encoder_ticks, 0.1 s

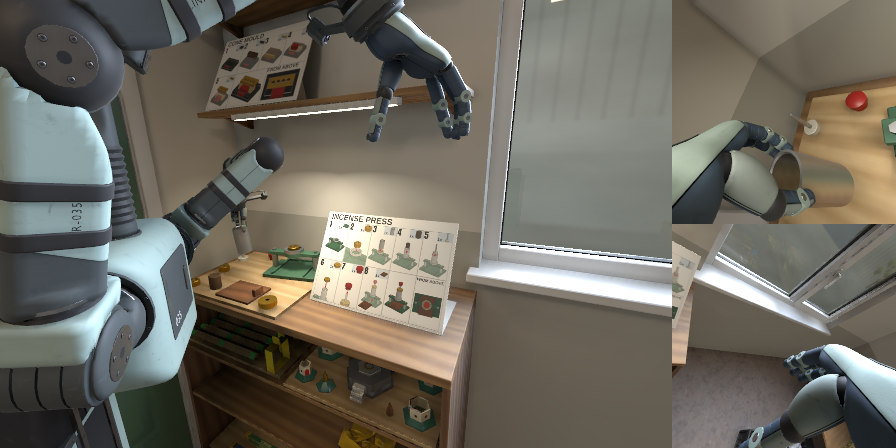R joints 170 11 35 63 73 -57 -51, 475 -208 511, 0 0 -100, 100 0 0, 81, tips 13 -10 103, 18 89 104, 3 90 105, -11 90 102. L joints 127 2 -97 122 -40 -12 49, 202 596 206, -1 -1 -100, 23 -97 1, 44, tips 13 -14 104, 21 -68 106, 4 -74 105, -8 -36 47. Torso joints 664. Base. Camera 297 -560 507, 21 94 -26, 97 -23 -5
3980,2173,2443,2761,2875,1404,1469,81,13,-10,103,18,89,104,3,90,105,-11,90,102,3489,2065,946,3436,1593,1906,2607,44,13,-14,104,21,-68,106,4,-74,105,-8,-36,47,664,0,0,2048

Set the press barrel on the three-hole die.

3981,2174,2444,2762,2875,1404,1469,81,13,-10,103,18,89,104,3,90,105,-11,90,102,3465,2008,1006,3315,1634,1703,2883,29,16,-47,94,18,-55,104,5,-51,100,-8,-35,47,664,0,0,2048
